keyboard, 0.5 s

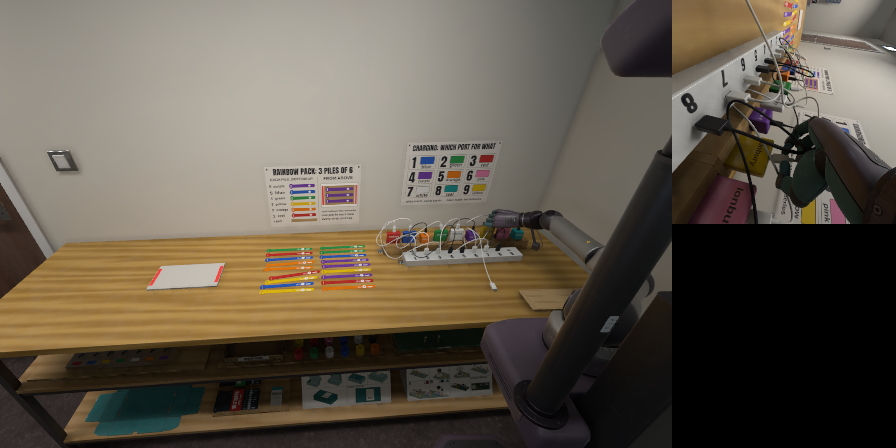R 663 700 1155, -12 51 85, -99 -10 -8, 1, tips 15 35 106, 19 58 109, 6 45 62, -10 42 56, -22 42 51. Base. Camera 823, 0 52 85, 100 0 0

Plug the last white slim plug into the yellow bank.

> f8 x1
